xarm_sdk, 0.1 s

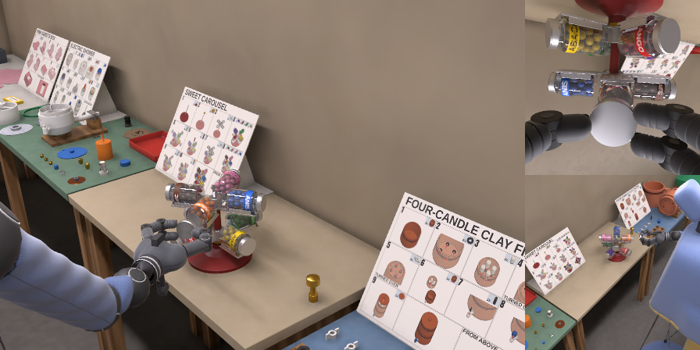R 571 -382 178, 79 61 -6, -61 79 0, 35, tips 0 -30 159, 15 27 160, -15 28 160. Base. Camera -5 -1582 899, 50 76 -41, 82 -57 -5
arm.set_servo_cartesian([571.3, -382.1, 177.8, 179.1, 86.4, -143.4])
arm.set_gripper_position(195)
arm.move_thumb(0.0, -30.2, 159.1)
arm.move_index(15.2, 27.0, 160.1)
arm.move_middle(-15.2, 27.6, 160.0)
base.move(0.0, 0.0, 0.0)

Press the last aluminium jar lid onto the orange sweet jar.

arm.set_servo_cartesian([573.0, -380.6, 177.0, 175.4, 85.7, -147.0])
arm.set_gripper_position(112)
arm.move_thumb(0.0, -22.2, 155.6)
arm.move_index(15.2, 21.6, 158.7)
arm.move_middle(-15.2, 21.3, 157.8)
